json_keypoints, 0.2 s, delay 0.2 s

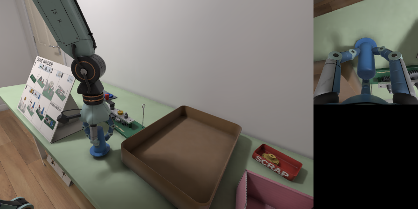R 270 -299 60, 0 0 -100, 79 61 0, 33, tips 0 -24 146, 22 12 146, -22 13 147. Base. Camera 3 -645 403, 81 40 -43, 47 -88 8
{"arm": {"points": [270.3, -298.8, 180.4, 248.9, -315.3, 60.4, 291.0, -282.7, 60.3], "thumb": [0.0, -23.5, 146.0], "index": [21.8, 12.2, 146.3], "middle": [-21.6, 13.4, 146.7]}, "base": [0.0, 0.0, 0.000]}

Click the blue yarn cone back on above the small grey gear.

{"arm": {"points": [339.1, -287.8, 226.9, 323.4, -299.9, 106.9, 354.1, -276.0, 106.8], "thumb": [0.0, 11.2, 124.2], "index": [-18.9, -11.1, 112.2], "middle": [19.5, -11.7, 111.5]}, "base": [0.0, -0.2, 0.000]}
